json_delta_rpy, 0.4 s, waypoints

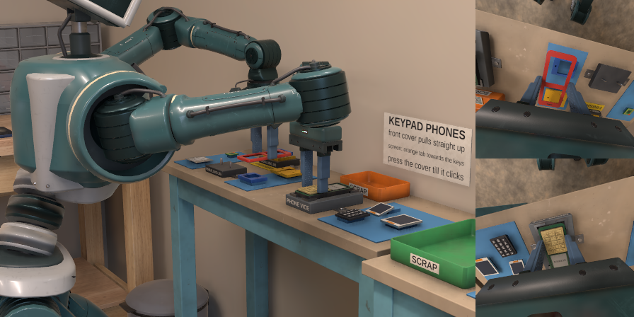R 448 -116 45, -1 0 -100, -15 99 0, 39. L 431 83 75, 0 0 -100, -16 99 0, 49. Base. Camera -262 -1448 440, 37 90 -22, 92 -38 -2

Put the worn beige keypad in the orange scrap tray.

{"right": {"position": {"x": 16.3, "y": 5.4, "z": 17.3}, "rotation": {"roll": -0.1, "pitch": -0.2, "yaw": 0.0}, "grip": 0.33}, "left": {"grip": 0.38}}
